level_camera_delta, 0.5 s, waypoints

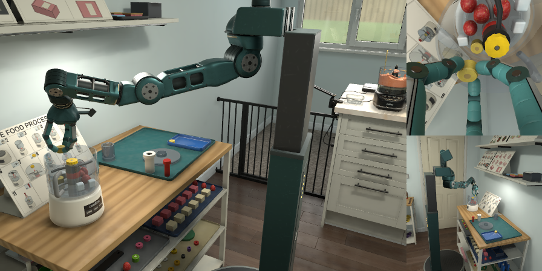R -452 457 1078, -13 99 -3, 5 -2 -100, 20, tips 0 -24 151, 10 5 151, -18 10 152. Base. Camera 699, 1 35 94, 100 -2 0

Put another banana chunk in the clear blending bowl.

R500516497499500500485t500510496i492493495m512495495 B500500500
